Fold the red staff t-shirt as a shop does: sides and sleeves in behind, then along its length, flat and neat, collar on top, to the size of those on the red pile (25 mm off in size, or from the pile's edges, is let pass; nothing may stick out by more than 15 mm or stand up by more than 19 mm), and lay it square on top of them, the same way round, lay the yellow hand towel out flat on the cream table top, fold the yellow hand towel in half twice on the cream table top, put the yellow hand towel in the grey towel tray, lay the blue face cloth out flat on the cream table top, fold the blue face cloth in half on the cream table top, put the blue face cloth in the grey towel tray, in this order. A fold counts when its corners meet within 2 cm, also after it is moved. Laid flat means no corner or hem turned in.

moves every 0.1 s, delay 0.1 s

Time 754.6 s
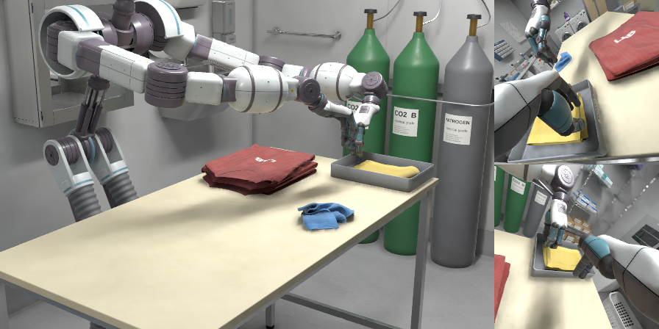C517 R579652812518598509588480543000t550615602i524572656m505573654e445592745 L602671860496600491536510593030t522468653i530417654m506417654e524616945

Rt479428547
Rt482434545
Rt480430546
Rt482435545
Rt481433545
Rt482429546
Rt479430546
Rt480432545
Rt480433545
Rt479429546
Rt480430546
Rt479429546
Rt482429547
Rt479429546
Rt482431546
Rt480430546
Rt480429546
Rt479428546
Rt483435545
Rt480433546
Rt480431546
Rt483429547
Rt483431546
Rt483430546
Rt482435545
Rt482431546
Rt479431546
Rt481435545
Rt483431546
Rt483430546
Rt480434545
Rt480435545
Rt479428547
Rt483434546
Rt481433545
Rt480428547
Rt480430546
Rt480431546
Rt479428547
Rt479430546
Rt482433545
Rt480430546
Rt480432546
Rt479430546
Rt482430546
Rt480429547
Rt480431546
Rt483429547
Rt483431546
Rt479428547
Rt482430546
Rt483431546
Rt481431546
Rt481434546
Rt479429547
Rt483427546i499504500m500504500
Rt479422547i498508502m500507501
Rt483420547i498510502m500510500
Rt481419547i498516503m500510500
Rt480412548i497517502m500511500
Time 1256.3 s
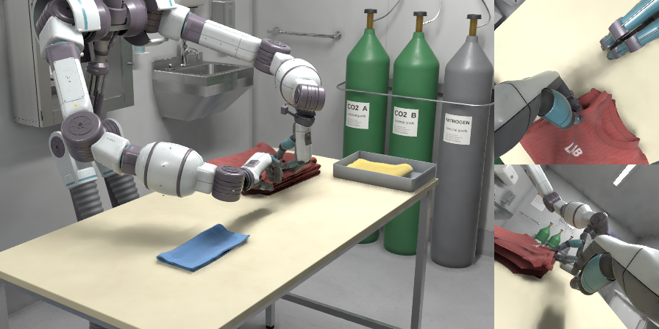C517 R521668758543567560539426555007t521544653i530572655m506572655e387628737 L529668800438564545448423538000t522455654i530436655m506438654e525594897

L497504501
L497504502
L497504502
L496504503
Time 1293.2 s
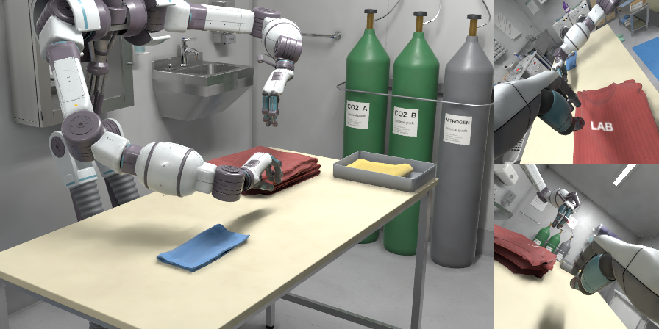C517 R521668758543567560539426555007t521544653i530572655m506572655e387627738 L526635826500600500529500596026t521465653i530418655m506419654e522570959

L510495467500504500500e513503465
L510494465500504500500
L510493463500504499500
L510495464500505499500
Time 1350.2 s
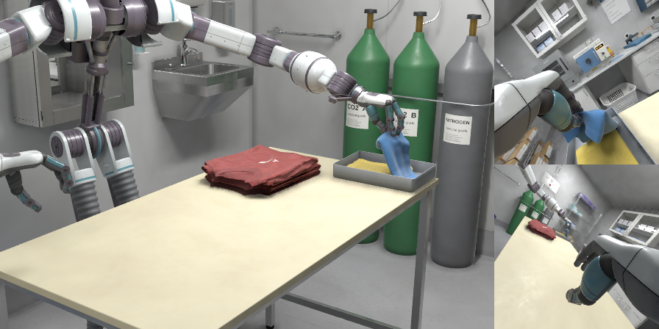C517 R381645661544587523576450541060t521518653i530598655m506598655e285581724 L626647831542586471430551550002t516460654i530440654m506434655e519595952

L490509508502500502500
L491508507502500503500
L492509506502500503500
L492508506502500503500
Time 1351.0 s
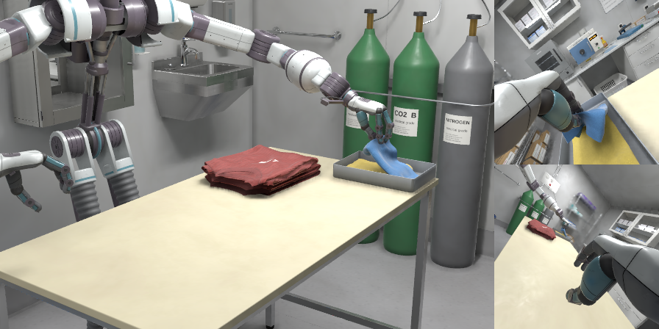C517 R381645661544587523576450541060t521518653i530598655m506598655e285581724 L617655837533592477425540553002t516460654i530440654m506434655e518592957

L493509504503500504500m500507497e502493501
L494509504503500505500
L495510504503500505500t507477494
L494511505504500505500i499510496
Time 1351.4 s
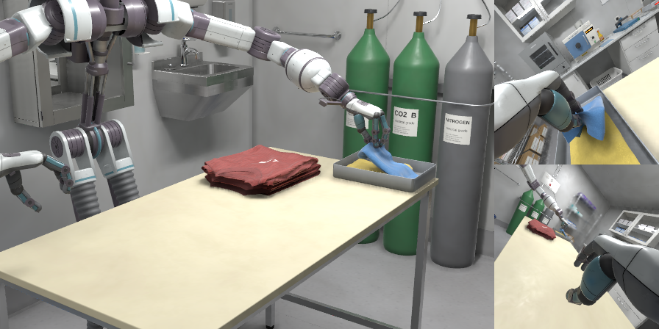C517 R381645661544587523576450541060t521518653i530598655m506598655e285581724 L614660839526595482423532555002t516460654i530440654m506435655e519589957

L494511505504500505500
L495510504503500504500
L496509503503500504500m501507497
L497507502502500503500
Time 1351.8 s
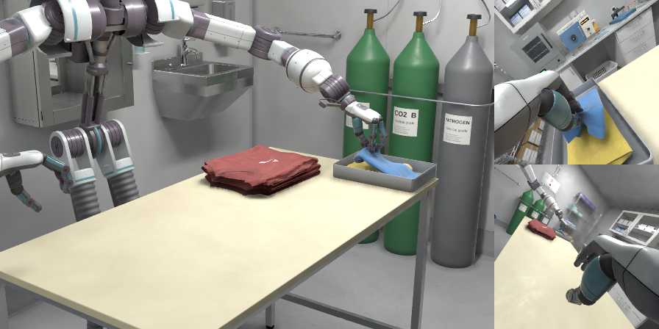C517 R381645661544587523576450541060t521518653i530598655m506598655e285581724 L612664841521597486421525556002t516460654i529440654m506435655e519589956

L498504501501500502500
L498503501
L500501500501500501500
L500500500
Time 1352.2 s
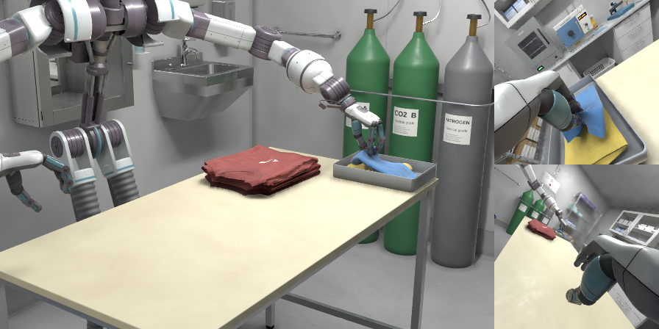C517 R381645661544587523576450541060t521518653i530598655m506598655e285581724 L611667842517598488420521557002t516460654i529440654m506435655e519589956

L500500500500500500500
hold
hold
hold
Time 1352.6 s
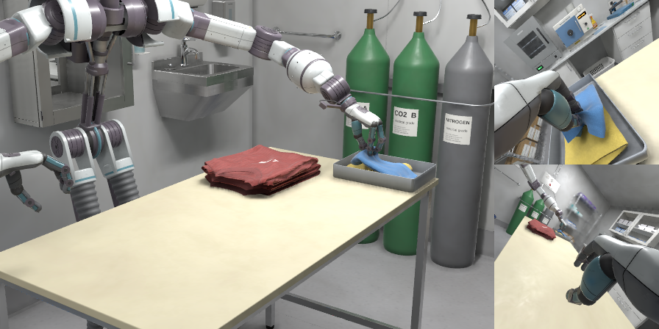C517 R381645661544587523576450541060t521518653i530598655m506598655e285581724 L611667842517598488420521557002t516460654i529440654m506435655e519589956

L500501500500500501500
L501504499501500502500
L502505498502500503500
L502505498503500504500
L502504497502500503500
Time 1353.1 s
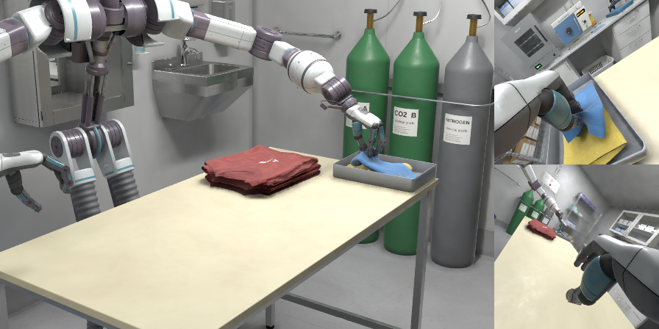C517 R381645661544587523576450541060t521518653i530598655m506598655e285581724 L611668841514598490420518557002t516460654i529440654m506435655e520589954

L502504497502500503500t507476493
L503504497502500503500
L503503496502500503500
L502504496502500503500
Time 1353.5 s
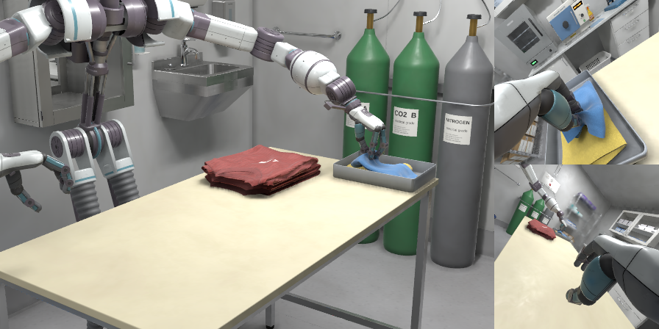C517 R381645661544587523576450541060t521518653i530598655m506598655e285581724 L612670840510599493419512558002t516460654i529440654m506435655e522590950

L502504496502500502500
L503503495503500503500
L504502496503500503500
L503501496502500502500
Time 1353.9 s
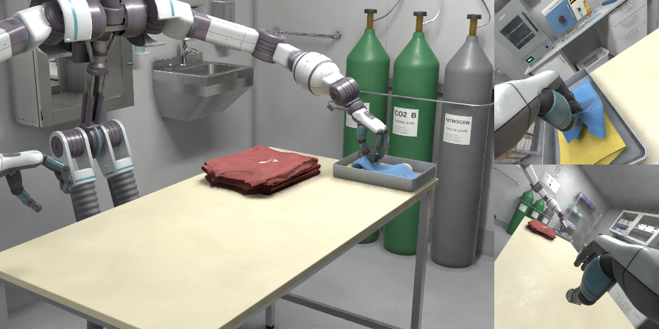C517 R381645661544587523576450541060t521518653i530598655m506598655e285581724 L613672839505600496419506558002t516460654i529440654m506435655e523591946

hold
hold
hold
L500501500500500501500
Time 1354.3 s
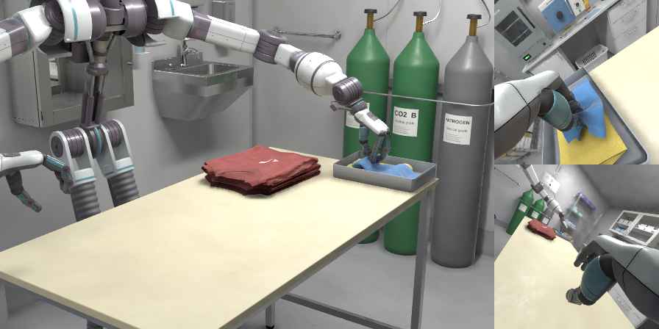C517 R381645661544587523576450541060t521518653i530598655m506598655e285581724 L613672838503600498419504558002t516460654i529440654m506435655e524591944

L501503498501500502500
L502505497501500502500
L502505498
L501505500
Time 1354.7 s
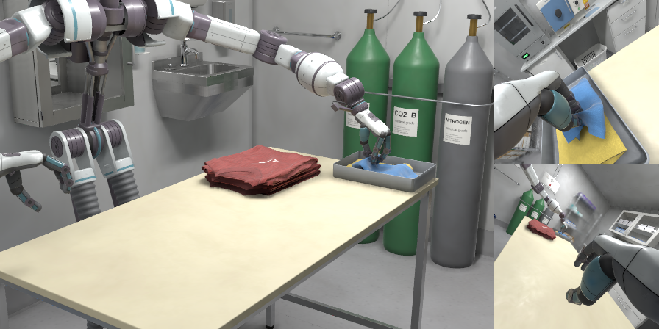C517 R381645661544587523576450541060t521518653i530598655m506598655e285581724 L614673837501600499419502558002t516460654i529440654m506435655e524592942

L501504500
L500504500
L500504500
L500500500
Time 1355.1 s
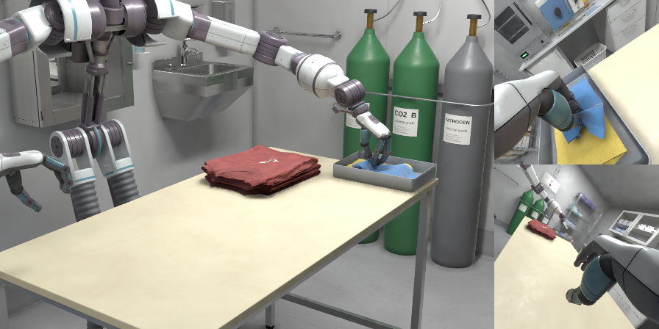C517 R381645661544587523576450541060t521518653i530598655m506598655e285581724 L614675837501600499419502558002t516460654i529440654m506436655e524592941

L501498500
hold
hold
hold
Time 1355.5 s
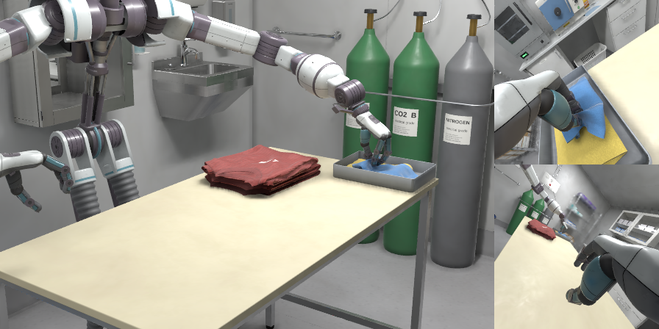C517 R381645661544587523576450541060t521518653i530598655m506598655e285581724 L614675837501600499419502558002t516460654i529440654m506436655e524592941

hold
Lt507477493i500509496
L499500501t506486496i501499500m499498499
L498500501t505502499i501484502m499484501
L498501501t505512499i500474501m500480499
L498501502t504515500i500474499
L497500502i500484498m500489499
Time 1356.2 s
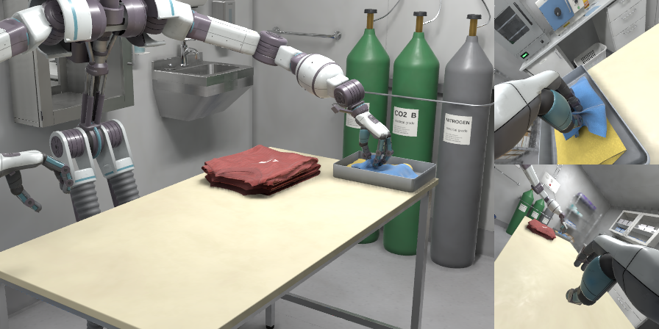C517 R381645661544587523576450541060t521518653i530598655m506598655e285581724 L613675837501600499419502558025t521466653i530422655m506419655e524592942

L497500502t500504500i500494499m500495500
L497500502i500499500
L497500502t500499500
L497500502
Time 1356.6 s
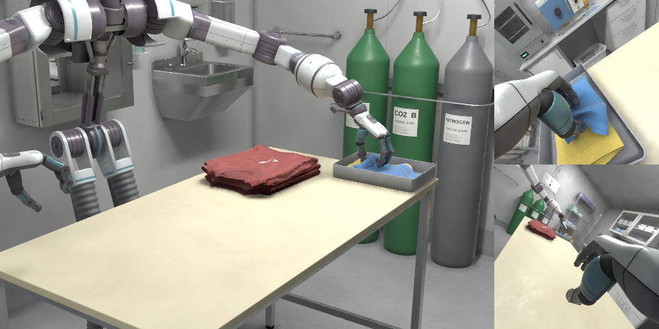C517 R381645661544587523576450541060t521518653i530598655m506598655e285581724 L612675838501600499419502558041t521473653i530411654m506412654e524592943

L497500502i500501500
L498500502
L498500502
L497500502
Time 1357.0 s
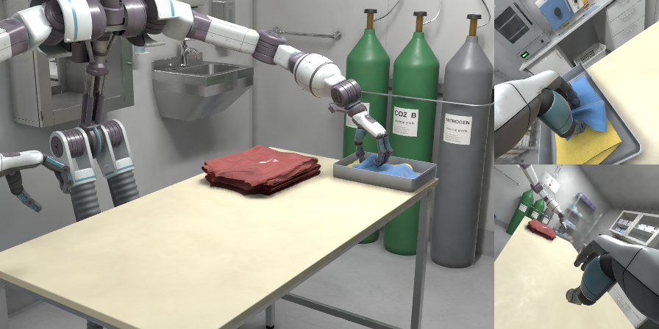C517 R381645661544587523576450541060t521518653i530598655m506598655e285581724 L611675839501600499419502558040t521472653i530412654m506412654e523592945

hold
L499500501
L499500501
hold
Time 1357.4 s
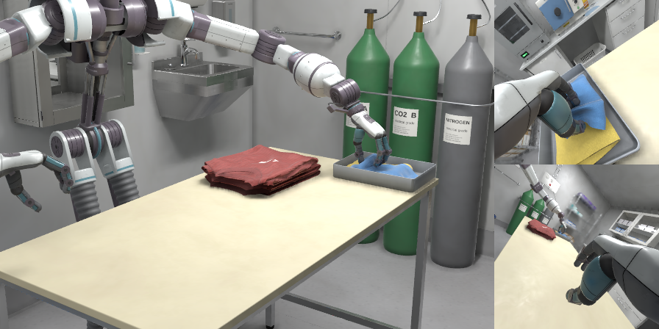C517 R381645661544587523576450541060t521518653i530598655m506598655e285581724 L610675840501600499419502558040t521472653i530412654m506412654e523591946

hold
hold
L501495499t500496500i500502500m500503500
L501490499t500495500i500504500m500504500
L501486499m500504500
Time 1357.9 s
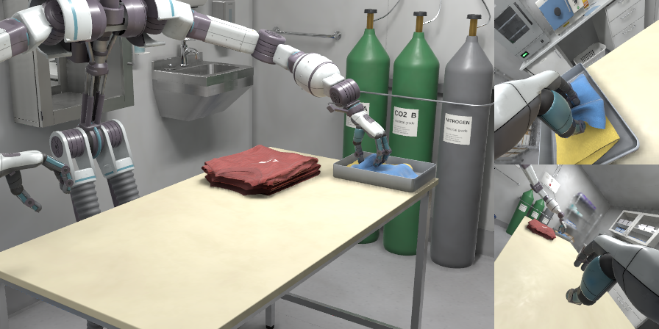C517 R381645661544587523576450541060t521518653i530598655m506598655e285581724 L610674840501600499419502558038t522471653i530412654m506413654e523591946

L501485499t500499500i500499500m499500500
L502483501t500494499i500503500m500501500
L504483503t500499500i500502500
L511483508501500501500t500496499
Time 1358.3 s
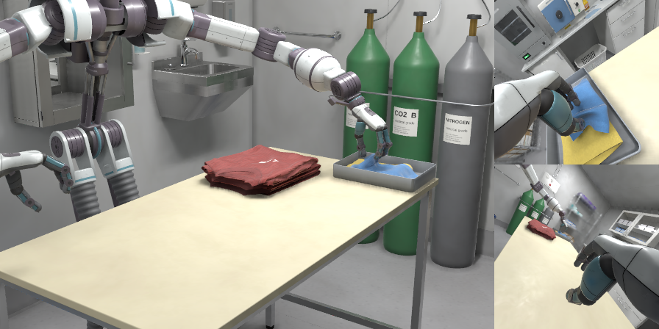C517 R381645661544587523576450541060t521518653i530598655m506598655e285581724 L611667840501600499419502558031t522467653i530415654m506416654e523589947

L519483513t500502500
L525484518501500501500
L526488521
L524491519e502493499
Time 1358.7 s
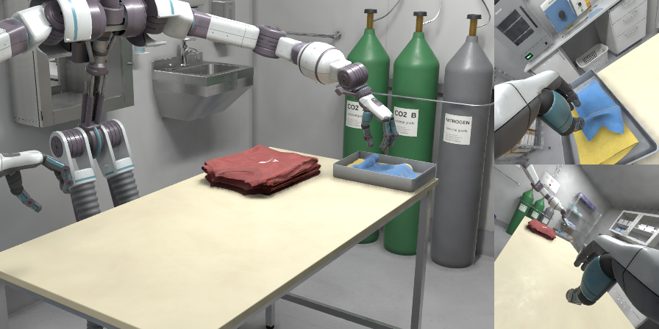C517 R381645661544587523576450541060t521518653i530598655m506598655e285581724 L619660846500600500419500558029t522466653i530417654m506417654e524586947

L520494516
L513496511
L508497507
hold
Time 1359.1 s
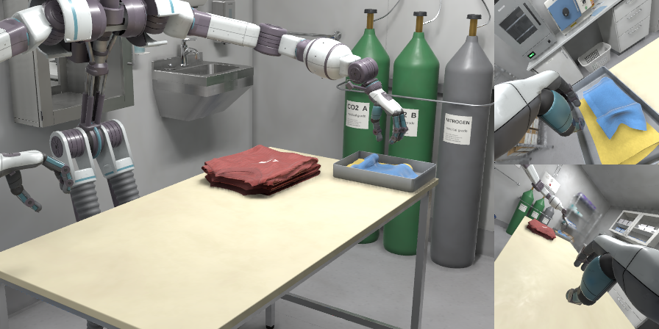C517 R381645661544587523576450541060t521518653i530598655m506598655e285581724 L626657852500600500419500558029t522467653i530417654m506417654e525584946

L501499501
hold
hold
L499500500499502499500t500505500i500495500m500496500
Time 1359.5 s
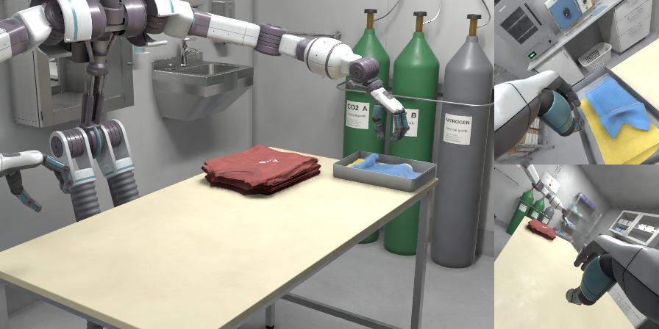C517 R381645661544587523576450541060t521518653i530598655m506598655e285581724 L627657853500600500419500558029t522467653i530417654m506417654e525584946

L498501499499504499500t500509500i500492500m500492500
L497501499498507498500t500510500i500491500m500491500
L495501499497510498500
L493502500497513498500
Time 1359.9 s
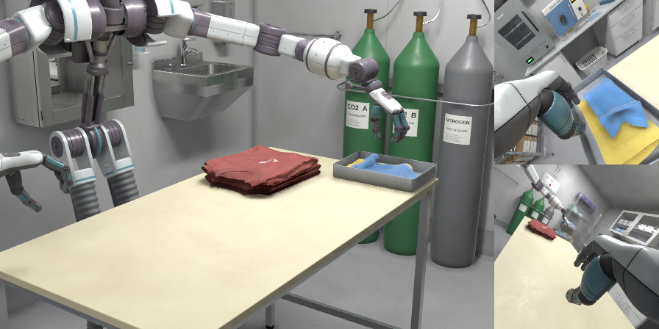C517 R381645661544587523576450541060t521518653i530598655m506598655e285581724 L626657852502600498424503565047t521476653i530408654m506408654e524584948

L492502498496515497500
L493502498495515497500
L492503498496515497500
L493502498496515497500
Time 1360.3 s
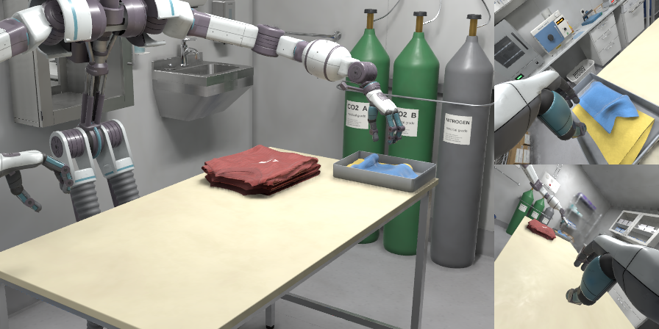C517 R381645661544587523576450541060t521518653i530598655m506598655e285581724 L623658852506599492440510579050t521477653i530407654m506407654e523586951

L492502498495515497500
L492503497495515498500
L492504496496515498500
L491505495496515498500e500510494
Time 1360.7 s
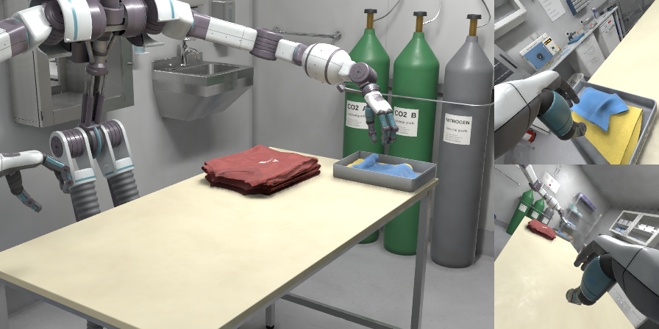C517 R381645661544587523576450541060t521518653i530598655m506598655e285581724 L620659850508598484460518590050t521477653i530407654m506407654e521589952

L490506494495515499500e500511492
L490507493495516499500e500514488
L490508493495516500500e501515485
L490509492495515500500e501515483
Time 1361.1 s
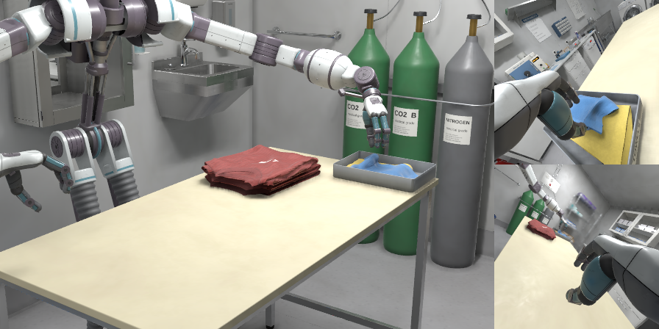C517 R381645661544587523576450541060t521518653i530598655m506598655e285581724 L615661847505597475483525595050t521477653i530407654m506407654e521595949

L490508492495515500500e502514481
L491506492496514500500e502511480
L492507493496511501500e503509481
L495505495497508501500
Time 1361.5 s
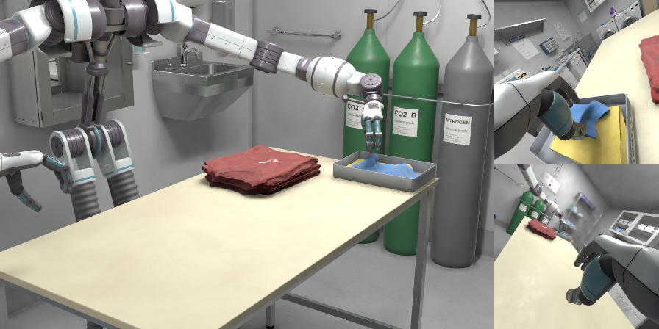C517 R381645661544587523576450541060t521518653i530598655m506598655e285581724 L611665843500595468503532595050t521477653i530407654m506407654e521601941

L497504497499505500500
L498502498500503500500
hold
L500500500500500500500
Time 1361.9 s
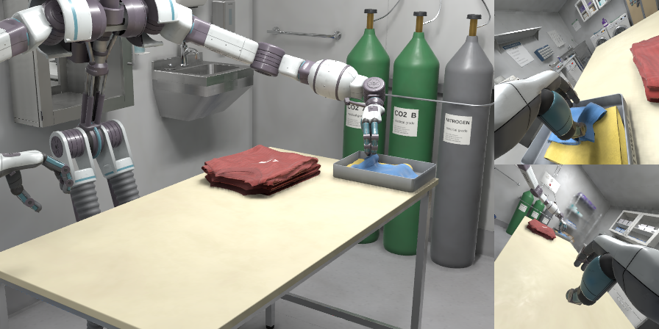C517 R381645661544587523576450541060t521518653i530598655m506598655e285581724 L609666842497594466510534593050t521477653i530407654m506407654e522602936

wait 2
L501500499
L501501496
L501503495
L500504496
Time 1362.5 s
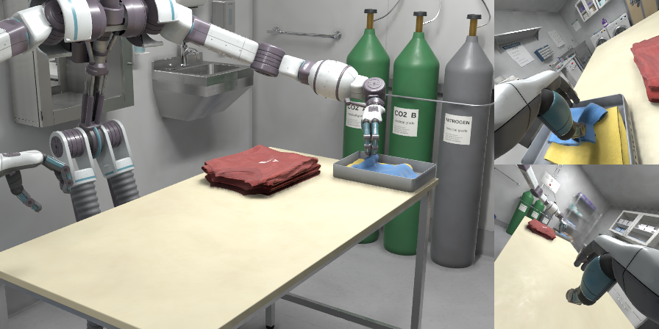C517 R381645661544587523576450541060t521518653i530598655m506598655e285581724 L610666841497594466510534593050t521477653i530407654m506407654e522603935

L500505498
L499505499
L499505500
L498505500
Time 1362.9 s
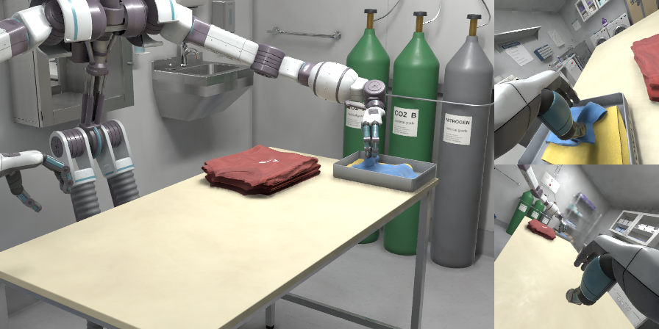C517 R381645661544587523576450541060t521518653i530598655m506598655e285581724 L609668840497594466510534593050t521477653i530407654m506407654e522604934

L498506500
L498506500
L499505501
L498505502
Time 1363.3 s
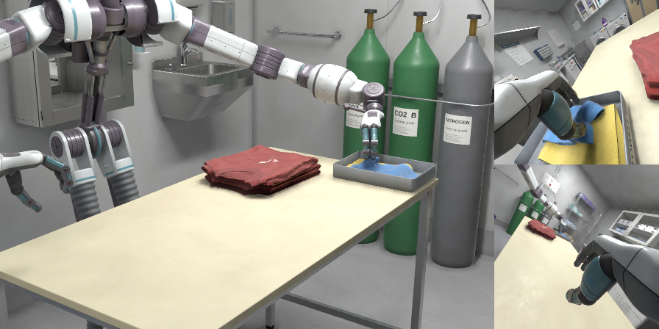C517 R381645661544587523576450541060t521518653i530598655m506598655e285581724 L609671840497594466509534594050t521477653i530407654m506407654e522605934

L498505502
L499504501
L499503500
L499504500
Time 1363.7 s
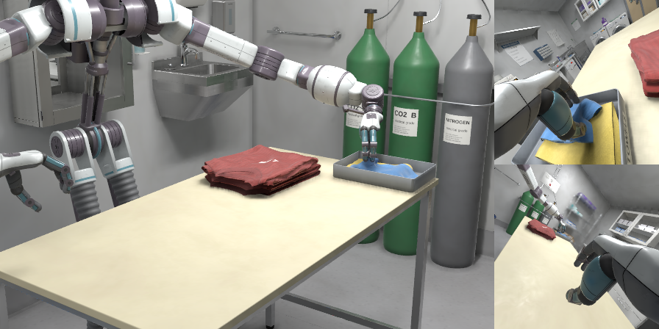C517 R381645661544587523576450541060t521518653i530598655m506598655e285581724 L608672841497594466510534593050t521477653i530407654m506407654e521606934

L499504501
L499504501
L500504500
L500504500
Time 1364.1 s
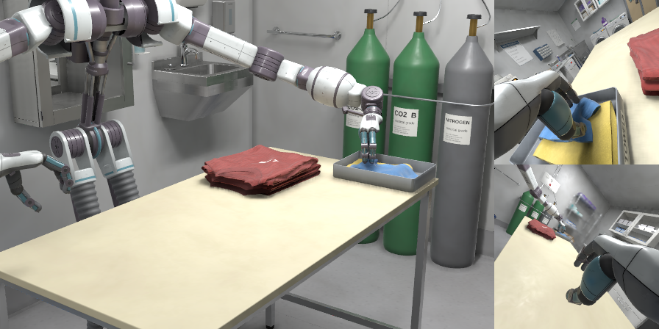C517 R381645661544587523576450541060t521518653i530598655m506598655e285581724 L608674841497594466510534593050t521477653i530407654m506407654e521606934

L500503500
L500504500t500500501
L500500500
hold
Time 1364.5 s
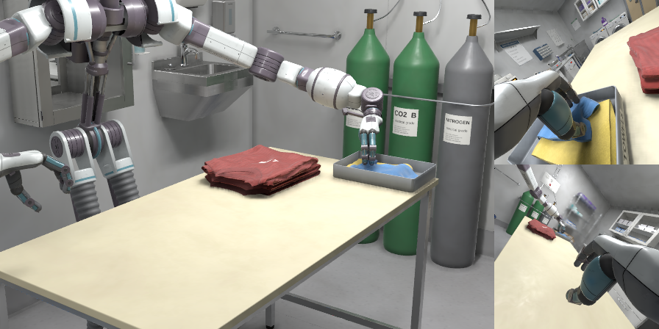C517 R381645661544587523576450541060t521518653i530598655m506598655e285581724 L608675841497594466510534594050t521477653i530407654m506407654e521607934

hold
hold
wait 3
L500499501497499501500
L500497502493499502500
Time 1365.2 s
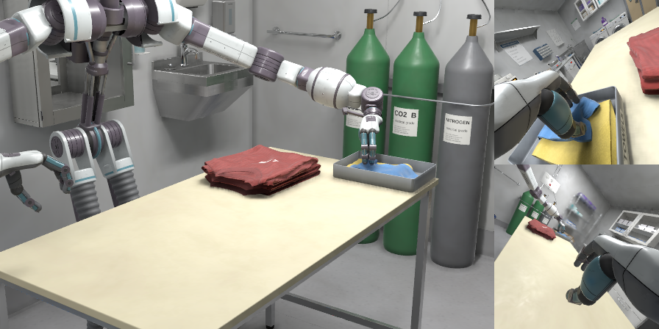C517 R381645661544587523576450541060t521518653i530598655m506598655e285581724 L608675841497594466509535593049t521477654i530407654m506407654e521607934

L499497504491500502500
L498498505490500501500
L497499505492500501500t500501499
L497499505494500500500
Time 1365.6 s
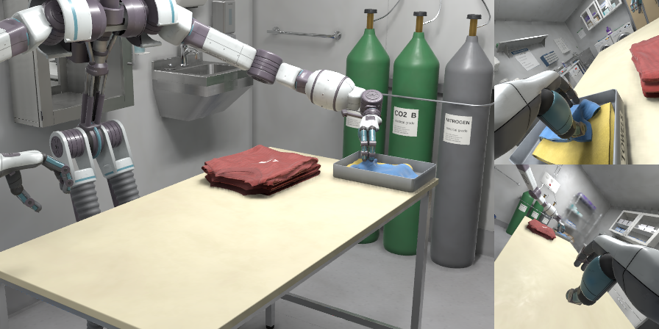C517 R381645661544587523576450541060t521518653i530598655m506598655e285581724 L607673842495589455508545589050t521477654i530407654m506407654e519610935

L497500504496500500500
L497500503
L496500502
L496500503
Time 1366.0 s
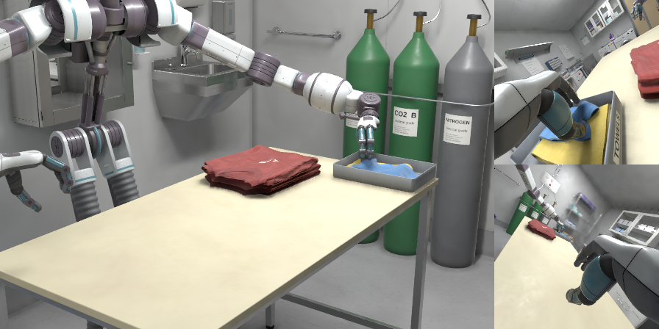C517 R381645661544587523576450541060t521518653i530598655m506598655e285581724 L606673844495586450508550586050t521478653i530407654m506407654e517612937

L497500504t500499500
L497500504
hold
hold
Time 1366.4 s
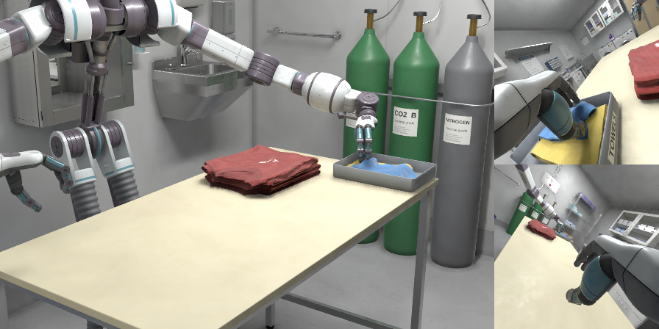C517 R381645661544587523576450541060t521518653i530598655m506598655e285581724 L604673845495586450508550586050t521477653i530407654m506407654e516612940

hold
L500496500501500500500
L500492500503501500500
L501490499504501499500
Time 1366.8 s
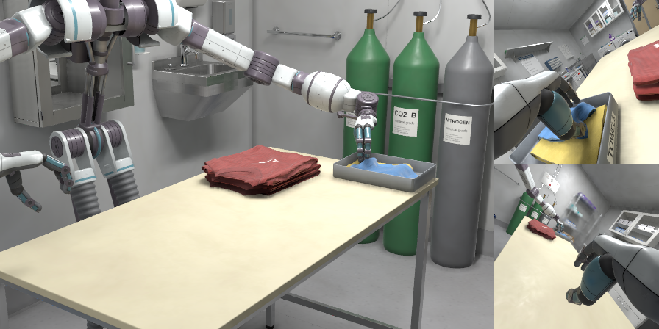C517 R381645661544587523576450541060t521518653i530598655m506598655e285581724 L604672845495587451508549587050t521477653i530407654m506407654e516611940

L501491497504500499500
L503491495504500500500
L504491494504500500500
L505494492504500499500
